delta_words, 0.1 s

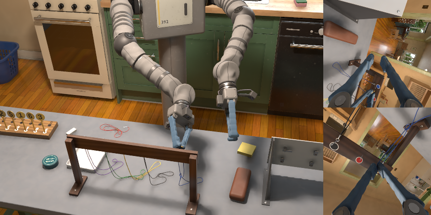R 10 939 1029, -9 18 -98, 72 70 6, 1. L 199 924 1059, 1 50 -87, 1 -87 -50, 20. Camera 1965, -3 60 80, 100 5 0

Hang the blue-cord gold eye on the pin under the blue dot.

R right 6 up 2 near 2 close 1
